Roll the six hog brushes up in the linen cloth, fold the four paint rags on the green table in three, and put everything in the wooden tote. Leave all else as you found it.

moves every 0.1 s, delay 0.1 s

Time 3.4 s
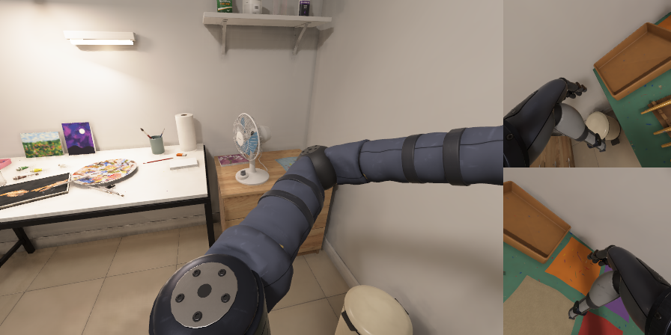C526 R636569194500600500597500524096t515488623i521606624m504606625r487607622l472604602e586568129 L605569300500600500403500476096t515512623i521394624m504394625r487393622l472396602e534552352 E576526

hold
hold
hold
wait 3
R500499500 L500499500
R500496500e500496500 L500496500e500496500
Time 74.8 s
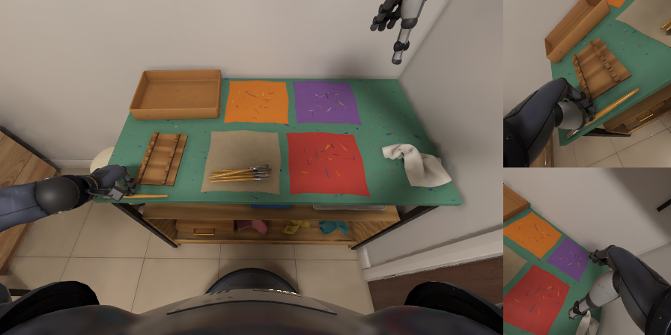C558 R563557358500600500500500600096t515488623i521606624m504606625r487607622l472604602e615556294 L408647320500600500497500400000t515459624i524449626m506450625r490460566l479461559e360557244 E500558

Lt500497499i500502499m500501499r500500497
Ll500500498
Lt500503501i501494502m500504497r500500498
Lt499519503i500477504m499511484r500500499
Lt499533503i497458502m499512466r500500502l500500501
Lt498541500i491455497m499505458r500500502
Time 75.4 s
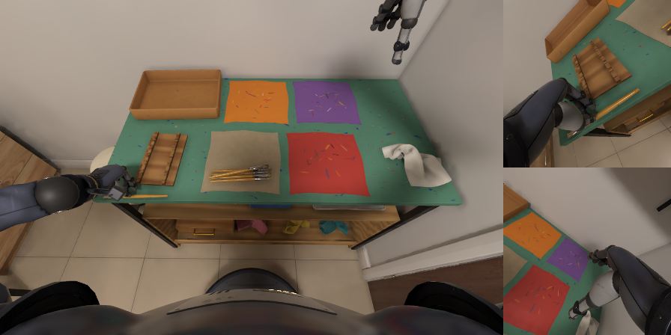C558 R563557358500600500500500600096t515488623i521606624m504606625r487607622l472604602e615556294 L408647320500600500497500400000t515463625i525443627m506454621r490460562l479461555e360557244 E500558

Lt501534497i492467495m501496467r500500502l500500502
Lt501524496i494482495r500500502l500500502
Lt501513497r500500502
Lm501499498r500500502l500500502
Li499499500
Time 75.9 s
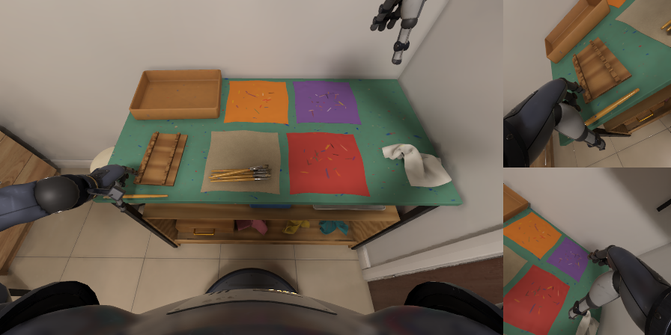C558 R563557358500600500500500600096t515488623i521606624m504606625r487607622l472604602e615556294 L408647320500600500497500400070t515511623i516395624m506457575r490460565l478461558e360557244 E500558

Lt500489501i499515502
Lt500489501i499518498
Lt500487501
Lt500491496i500511487
Lt500489490i501511485
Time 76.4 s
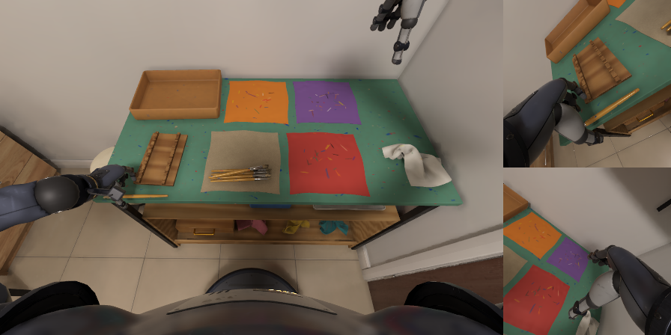C558 R563557358500600500500500600096t515488623i521606624m504606625r487607622l472604602e615556294 L408647320500600500497500400049t515499625i515413622m507457574r490460566l478461559e360557244 E500558

Lt501487483i502511487
Li502510494
Lt501489491i501510499
Lt501489497i501505500
Lt501490499i501505500
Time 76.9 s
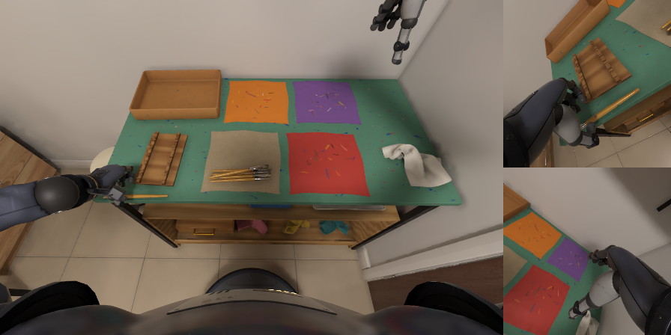C558 R563557358500600500500500600096t515488623i521606624m504606625r487607622l472604602e615556294 L408647320500600500497500400023t516482607i517430608m507457574r490460566l478461559e360557244 E500558

Lt500498499i500501499l501500500
Li500504499m500500498r500500499l501500499
Lt500501500i500502500m499500500r500500501l501500500
Lt500497500
Lt501496500m500500501r500500501l500500501
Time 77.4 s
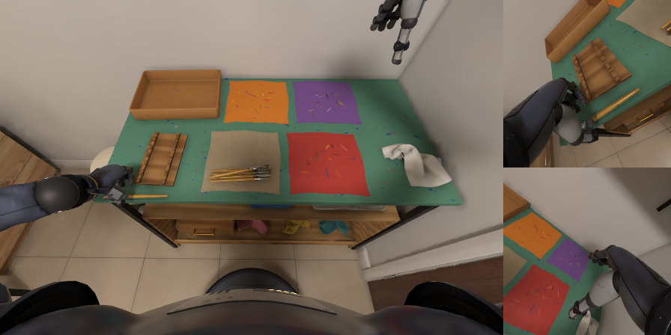C558 R563557358500600500500500600096t515488623i521606624m504606625r487607622l472604602e615556294 L408647320500600500497500400016t517476607i517434607m506457573r490460566l479461559e360557244 E500558

Lt500499500i500501500
Lt500498499i500504499m500500498r500500498l500500499
Lt500500499i500501500m500499500r500500499l500500499
Lt500497499i500503499m500500499r500500498
Lt500499500i500498500m500500501r500500501l500500501
Lt500499501m500500501
hold
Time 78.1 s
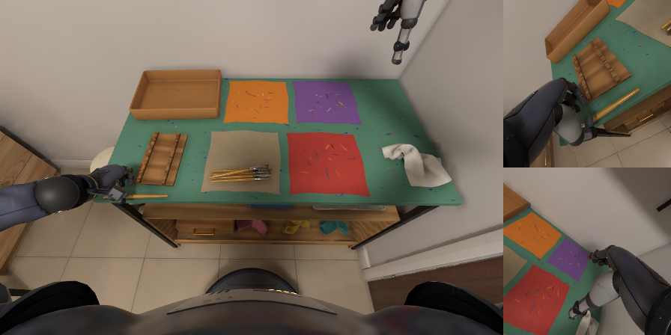C558 R563557358500600500500500600096t515488623i521606624m504606625r487607622l472604602e615556294 L408647320500600500497500400010t517472606i518436607m506456573r490460565l479461559e360557244 E500558

hold
L499503500500499500500
L498507500500497500500
L497511500500497500500
L497513500500497500500
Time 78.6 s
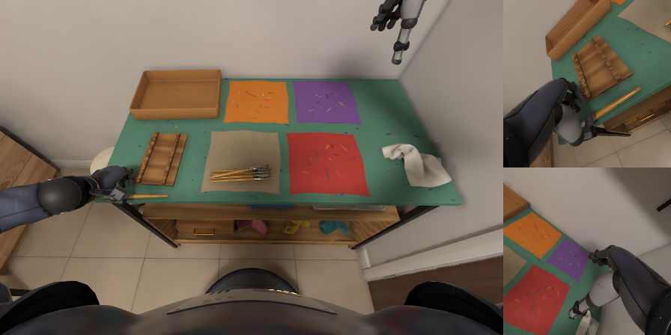C558 R563557358500600500500500600096t515488623i521606624m504606625r487607622l472604602e615556294 L407648320500600500499500400011t517472607i518434607m506456574r490460566l479461560e360557245 E500558

L498513499
L500513499
L501511500
L500509500
L500507500
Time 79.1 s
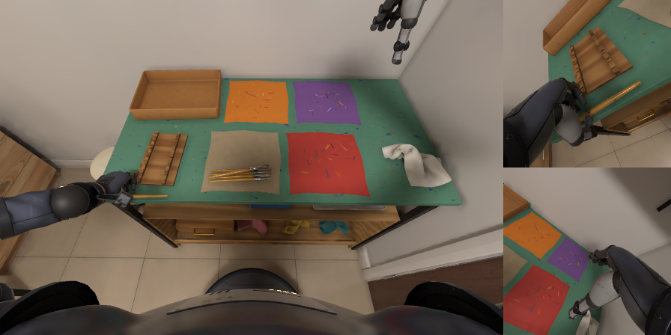C558 R563557358500600500500500600096t515488623i521606624m504606625r487607622l472604602e615556294 L406656320500600500501500400011t517472607i518435607m506456574r490460566l479461560e361561247 E500558

L501506500
L501505501i499499502
hold
Li499499502
hold
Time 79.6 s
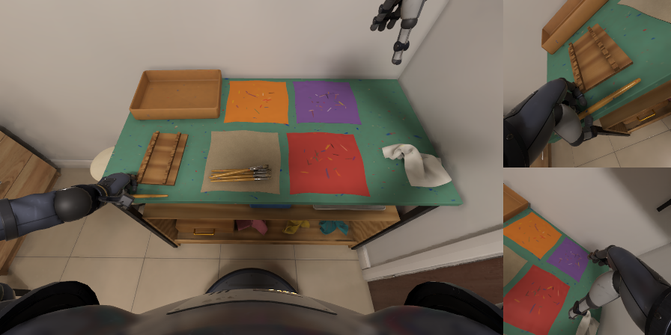C558 R563557358500600500500500600096t515488623i521606624m504606625r487607622l472604602e615556293 L406658320500600501502501400011t517472607i517435608m506456574r490460566l479461560e361562248 E500558

Li500498500
hold
L501502500
hold
hold
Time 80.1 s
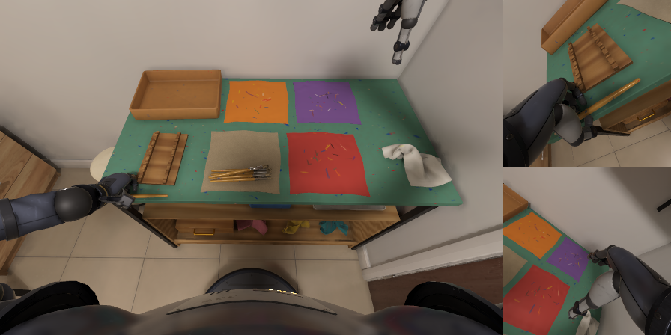C558 R563557358500600500500500600096t515488623i521606624m504606625r487607622l472604602e615556294 L406658320500600501501501400011t517472607i517434607m506456574r490460566l479461560e361562248 E500558

Lt500496500i500503501
Lt500495500i500504501
Li500505500
Li501505500
Li501505500
Lt500499500i500505500
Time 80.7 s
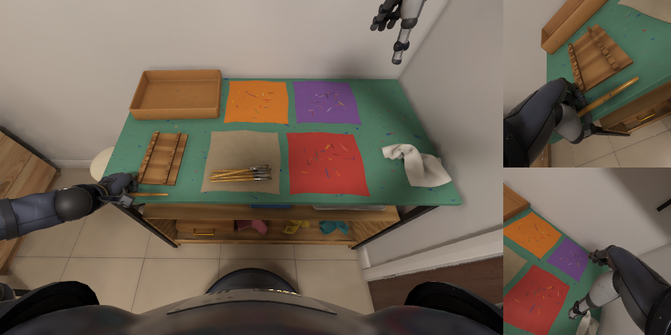C558 R563557358500600500500500600096t515488623i521606624m504606625r487607622l472604602e615556294 L406658320501600500501500400004t517467607i518439608m506456574r490460566l479461560e361562248 E500558

Lt500498500i500505500
L500501499t500497500i500505500
Lt500501499i500501499
Lt501499498i501503498m500500499r500500498l500500499
Lt501498498m500500497r500500497l501500497
